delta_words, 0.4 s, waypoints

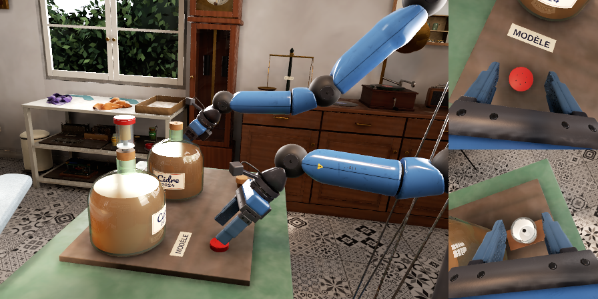R -133 361 1136, -64 75 19, 29 1 96, 56. L 19 416 689, -64 76 -4, -6 0 100, 71. Base. Camera 483, 2 31 95, 100 -5 0

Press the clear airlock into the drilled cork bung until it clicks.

R right 1 down 13 away 1 tipaway 0 close 40 L right 0 B500500500
